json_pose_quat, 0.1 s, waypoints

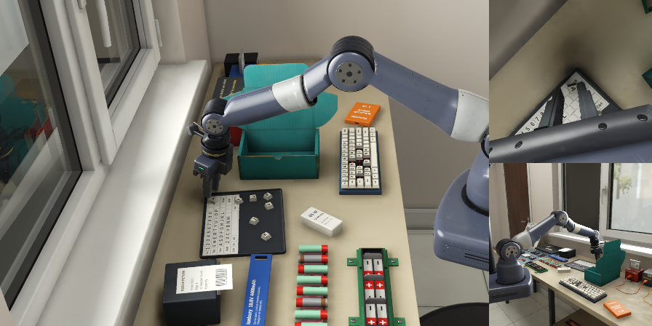R 719 188 45, 22 -1 -98, -2 -100 0, 23. Base. Camera -133 1373 1057, 45 -71 -54, -87 -48 -9
{"arm": {"position": [0.719, 0.188, 0.045], "rotation": [0.002, 0.994, -0.011, 0.109], "gripper": 0.023}, "base": [0.000, 0.000, 0.000]}

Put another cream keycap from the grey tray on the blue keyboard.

{"arm": {"position": [0.721, 0.189, 0.039], "rotation": [0.001, 0.994, -0.012, 0.111]}, "base": [0.000, 0.000, 0.001]}
